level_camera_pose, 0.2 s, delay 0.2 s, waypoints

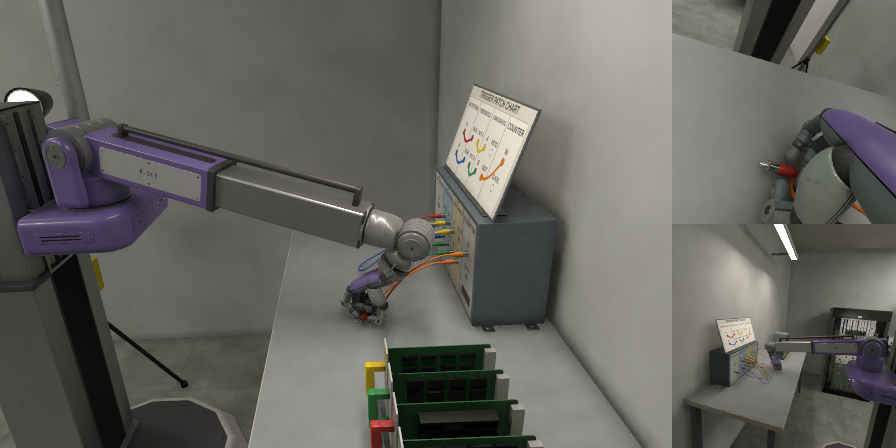R 32 592 898, -3 99 -13, -81 5 59, 6, tips 17 29 104, 18 65 105, 7 36 87, -9 32 79, -18 32 70. Base. Camera 589, -2 37 93, 100 5 0
R508648475497599487419505559006t500500500i500500500m500500500r500500500l500500500 B500500500

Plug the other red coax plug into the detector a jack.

R508648475498599487419506558007t500501500i499501501m500499500r500500499l500500501
